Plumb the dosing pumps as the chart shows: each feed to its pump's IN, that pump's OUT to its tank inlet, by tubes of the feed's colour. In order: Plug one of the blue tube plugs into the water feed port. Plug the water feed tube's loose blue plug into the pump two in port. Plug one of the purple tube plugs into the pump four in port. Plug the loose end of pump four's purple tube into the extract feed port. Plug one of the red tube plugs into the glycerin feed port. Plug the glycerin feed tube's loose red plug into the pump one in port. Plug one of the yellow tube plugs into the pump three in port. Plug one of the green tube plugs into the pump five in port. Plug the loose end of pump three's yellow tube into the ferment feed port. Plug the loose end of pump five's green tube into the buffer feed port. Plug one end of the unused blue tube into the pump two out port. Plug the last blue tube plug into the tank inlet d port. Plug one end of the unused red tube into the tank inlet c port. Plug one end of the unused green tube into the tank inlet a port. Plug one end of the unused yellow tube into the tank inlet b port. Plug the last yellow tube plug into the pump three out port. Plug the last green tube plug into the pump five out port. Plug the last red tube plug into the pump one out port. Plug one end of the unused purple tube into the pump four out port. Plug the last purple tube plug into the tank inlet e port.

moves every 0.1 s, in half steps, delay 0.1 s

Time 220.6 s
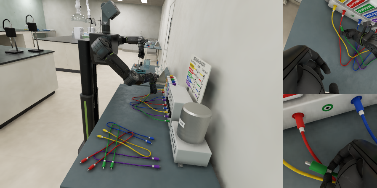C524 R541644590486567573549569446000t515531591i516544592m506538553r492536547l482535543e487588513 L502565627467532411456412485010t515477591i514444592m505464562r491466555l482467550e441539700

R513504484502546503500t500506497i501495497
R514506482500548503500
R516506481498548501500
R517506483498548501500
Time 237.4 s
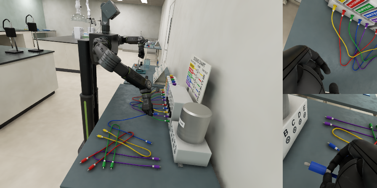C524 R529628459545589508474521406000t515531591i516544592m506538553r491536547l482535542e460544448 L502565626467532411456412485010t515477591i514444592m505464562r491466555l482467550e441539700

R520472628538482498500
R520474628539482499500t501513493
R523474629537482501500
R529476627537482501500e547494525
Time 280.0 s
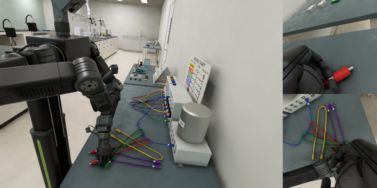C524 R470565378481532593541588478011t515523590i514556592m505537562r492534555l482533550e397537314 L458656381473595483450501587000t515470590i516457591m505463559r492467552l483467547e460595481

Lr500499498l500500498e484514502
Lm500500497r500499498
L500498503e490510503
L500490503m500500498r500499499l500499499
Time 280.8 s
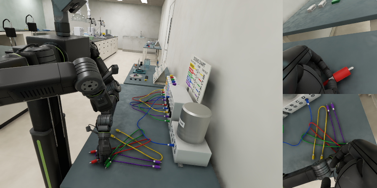C524 R470565378481532593541589478011t515523590i514556592m505537562r492534555l482533550e397537314 L458654381472595484450500586000t515470590i516457591m506462553r492466548l482466544e458598483

L498416501r500499499e533472506
L497428502t500494497i501506496r500499500
L497444502t501493497i502507496
L497452502t501491496i502509495
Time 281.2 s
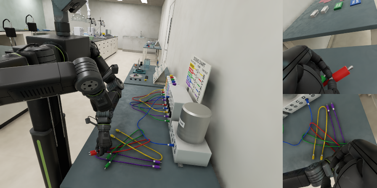C524 R470565378481532593541588478011t515523590i514556592m505537562r492534555l482533550e397537314 L458642381472595483450500586000t515471590i516457592m506462553r492465547l482465543e463594484

L497462502t501490495i502510494
Lt501489494i502511493
Lt501487493i502512492
L498496501i502512492
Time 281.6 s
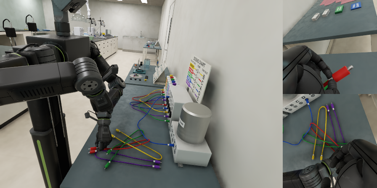C524 R470565378481532593541588478011t515523590i514556592m505537562r492534555l482533550e397537314 L458635381472595484450500586000t515470590i516457592m506462553r492464547l482465543e465592485

hold
hold
hold
B502500500
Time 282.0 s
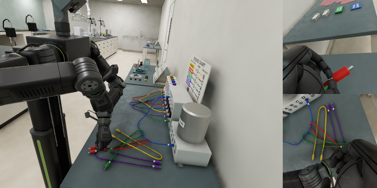C524 R470565378481532593541588478011t515523590i514556592m505537562r492534555l482533550e397537314 L458635381472595484450500586000t515470590i516457592m506462553r492464547l482465543e465592485

B511500500
B523500500
B532499500
B532499500
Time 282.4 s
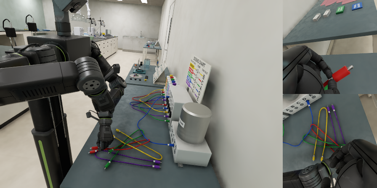C524 R473564377481532593542588478011t515523590i514556592m505537562r492534555l482533550e402537314 L462634381473595484450500586000t515470590i516457592m506462553r492464547l482465543e470592484

B523499500
Lt501489495i502510494
Lt500493497i501507496r499499499
Lt500494497i501506496
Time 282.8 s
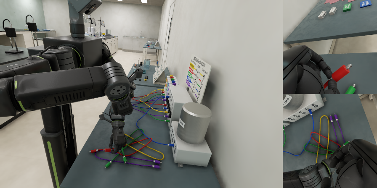C524 R487566376481532593540589478011t515523590i514556592m505537562r492534555l482533550e412537313 L475635380471594484450499586000t515470590i516457592m506462553r492464547l482465543e480592483

hold
hold
hold
hold
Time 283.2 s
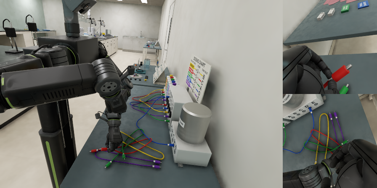C524 R483565376481532593541588478011t515523590i514556592m505537562r492534555l482533550e411537313 L472634380472595484450500586000t515471591i516457592m506462553r491464547l482465543e479592483

hold
hold
hold
hold
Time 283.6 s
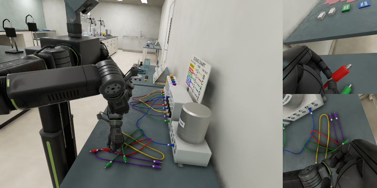C524 R484565376481532593541588478011t515523590i514556592m505537562r492534555l482533550e411537313 L472635380472595484450500586000t515471591i516457592m506462553r491464547l482465543e479592483

hold
hold
hold
hold
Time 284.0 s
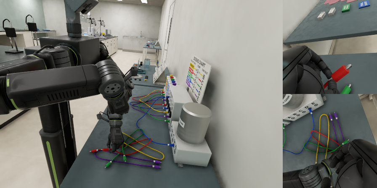C524 R484565376481532593541589478011t515523590i514556592m505537562r492534555l482533550e412537313 L473635380472595484450500586000t515471591i516457592m506462553r491464547l482465543e479592483

hold
hold
hold
hold
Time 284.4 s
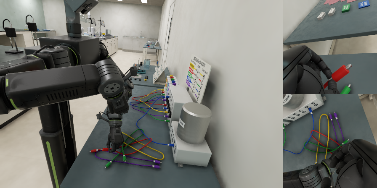C524 R484565376481532593541588478011t515523590i514556592m505537562r492534555l482533550e411537313 L472635380472595484450500586000t515471591i516457592m506462553r491464547l482465543e479592483

L511498512500496500500
L526496523503490500500
L538496529505476504500
L543496533509466506500
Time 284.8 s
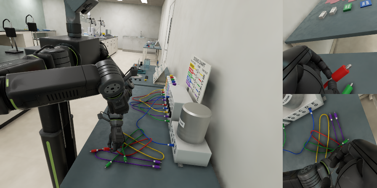C524 R484565376481532593541588478011t515523590i514556592m505537562r492534555l482533550e411537313 L474635381472595483448500585000t515471591i516457592m506462553r491464547l482465543e480592485

L542498534511458509500
L540496533511454509500
L536498531510454510500
L538498529510454510500e509492506
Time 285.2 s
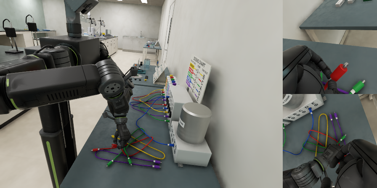C524 R484565376481532593541588478011t515523590i514556592m505537562r492534555l482533550e411537313 L482634387471594482430492571000t515471591i516457592m506462553r491464547l482465543e479593487

L536498531510454510500e525476504
L536498531508454511500e536464502
L535498529506454513500e538460502
L534498527506454513500e537458501
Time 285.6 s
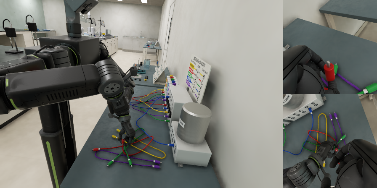C524 R484565376481532593541588478011t515523590i514556592m505537562r492534555l482533550e411537313 L488634391470593479414484549000t515471591i516457592m506462553r491464547l482465543e482590489

L534498527506454513500t500493497e536458499
L533500526505456514500e533456498
L533500526503456515500e533456498
L531500527503454515500e530456498
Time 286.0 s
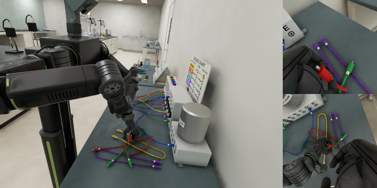C524 R484565376481532593541588478011t515523590i514556592m505537562r492534555l482533550e411537313 L494634395469592474406475524000t515471591i516457592m506462553r491464547l482465543e488583489

L531498527502454513500e529456499
L531498527500454514500i501507496e526456499
L531500527500454514500t501491496i502508495e526454499
L531500527498454514500t500490495i501509494e524454500
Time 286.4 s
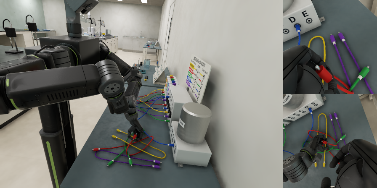C524 R484565376481532593541588478011t515523590i514556592m505537562r492534555l482533550e411537313 L500634399469589466406467498000t515471591i517457592m506462553r491464547l482465543e493576489

L530500525498454514500t500492497i499507496e523456498
L530500525498456514500t501491496i502508495e516468501
L530502525496456512500i501509494
L531502527495454513500t501491495
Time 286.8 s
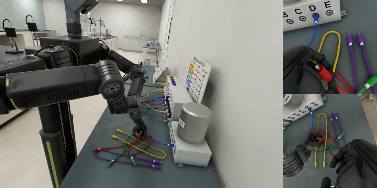C524 R484565376481532593541588478011t515523590i514556592m505537562r492534555l482533550e411537313 L506634403472586457413459473000t515470590i518458592m506462552r491464547l482465543e497569489

L530502525494454512500e503494510
L530502525492454513500e506490508
L532504524491454511500e503496510
L532506524491454511500e498506514
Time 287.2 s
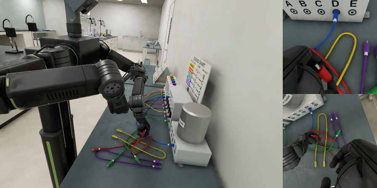C524 R484565376481532593541588478011t515523590i514556592m505537562r492534555l482533550e411537313 L511635407479582447427451453000t514470590i516458592m506462552r491464547l482465543e498568492

L532506524490456510500
L532506524490456510500t502490495
L533508526490454510500t502489495i502510493
L535510524489454508500t502490495i502509494
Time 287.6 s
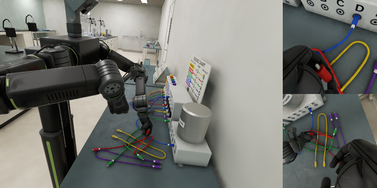C524 R484565376481532593541588478011t515523590i514556592m505537562r492534555l482533550e411537313 L518636410489578438445443438000t514470590i516458592m506462552r491464547l482465543e497569495

L536512523487454506500t502489495i502510493
L538514522487454506500t502488494i502511492
L539516521487454506500t502487493
L541520520486454505500
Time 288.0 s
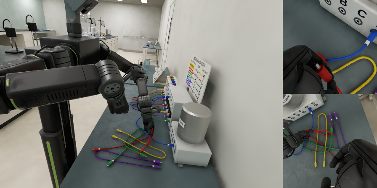C524 R484565376481532593541588478011t515523590i514556592m505537562r492534555l482533550e411537313 L525638414503573432466437430000t514470590i516458592m506462552r491464547l482465543e495572497

L546526519487454502500i502512492
L547530518487456502500
L549536514490466500500
L550540511493478500500
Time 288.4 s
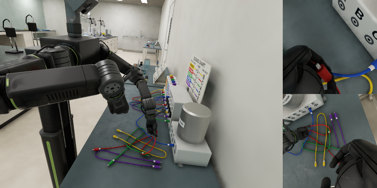C524 R484565376481532593541588478011t515523590i514556592m505537562r492534555l482533550e411537313 L533642417520568429488430429000t514470590i516458592m506462552r491464547l482465543e494575497

L542536507
L531528505
L518516504499498498500
Lt502489495i502510493
